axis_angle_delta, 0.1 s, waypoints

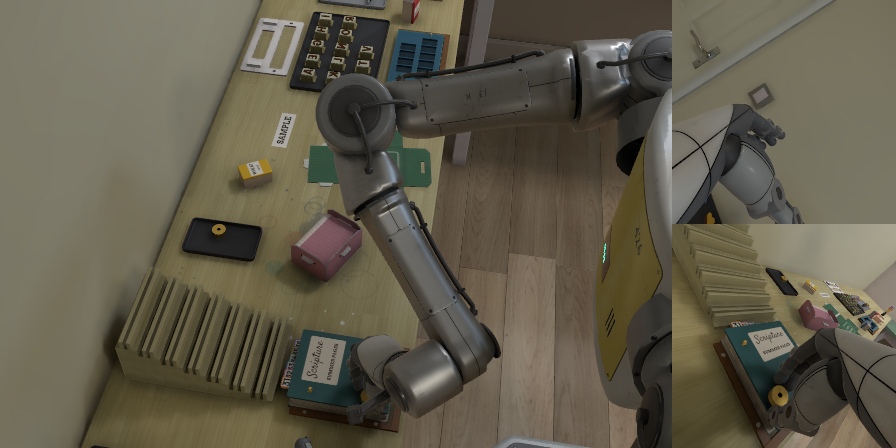R 408 32 52, 0 0 -100, 51 -86 0, 28, tips 15 29 135, 25 73 136, 7 72 136, -11 44 71. L 486 332 371, 79 -60 12, -61 -79 -2, 104, tips 9 10 133, 25 -112 135, 6 -113 135, -11 -113 131. Base. Camera 360 665 1176, 10 -64 -76, -98 -17 1

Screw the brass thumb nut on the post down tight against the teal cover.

right position: 0.1 -0.1 0.0; rotation: -0.03 0.03 -1.00 1.6; gripper: 1.9; thumb: 0.1 0.6 0.0; index: 0.0 -0.6 0.0; middle: 0.0 -0.6 0.0; ring: 0.0 0.0 0.0
left position: 0.0 -0.1 0.0; rotation: 0.84 -0.54 0.07 0.1
base: 0.1 0.0 0.0
